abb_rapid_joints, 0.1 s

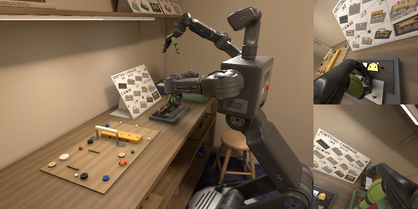R joints 113 35 -78 82 -102 93 -135, 563 -180 384, 0 0 -100, 100 0 0, 96, tips 15 -12 123, 21 106 124, 4 106 125, -13 107 122, -28 104 102. L joints 78 -11 -91 75 50 -113 128, 461 -90 54, -1 0 -100, -69 -73 0, 30, tips 16 -25 124, 24 -69 125, 6 -69 126, -10 -40 65, -22 -40 58. Torso joints 372. Base. Camera -219 1031 574, 56 -74 -37, -80 -59 -1
T_ROB_R: MoveAbsJ [113.5,35.2,-77.6,82.2,-101.6,92.9,-134.5], vmax, fine, tool0;
T_ROB_R: g_MoveTo 96.0;
T_ROB_R: Set_thumb [15.0,-12.0,123.1];
T_ROB_R: Set_index [21.1,105.6,124.2];
T_ROB_R: Set_middle [4.0,106.3,125.3];
T_ROB_R: Set_ring [-12.5,106.7,121.6];
T_ROB_R: Set_little [-28.1,104.4,102.2];
T_ROB_L: MoveAbsJ [77.9,-11.2,-91.2,75.1,50.1,-112.5,128.0], vmax, fine, tool0;
T_ROB_L: g_MoveTo 29.5;
T_ROB_L: Set_thumb [15.8,-24.5,124.0];
T_ROB_L: Set_index [23.6,-68.8,124.8];
T_ROB_L: Set_middle [6.4,-69.3,125.5];
T_ROB_L: Set_ring [-10.1,-39.8,65.0];
T_ROB_L: Set_little [-22.0,-40.1,58.2];
Set_torso [371.7];
Set_base [0.0,0.0,0.0];

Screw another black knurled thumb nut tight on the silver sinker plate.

T_ROB_R: Set_thumb [14.9,-12.0,123.1];
T_ROB_L: MoveAbsJ [77.9,-11.5,-91.3,74.6,50.2,-112.8,128.0], vmax, fine, tool0;
T_ROB_L: g_MoveTo 29.3;
T_ROB_L: Set_thumb [16.1,-25.0,124.0];
T_ROB_L: Set_index [23.6,-68.5,124.8];
T_ROB_L: Set_middle [6.4,-69.3,125.6];
T_ROB_L: Set_ring [-10.1,-39.9,65.1];
T_ROB_L: Set_little [-21.8,-40.0,58.8];
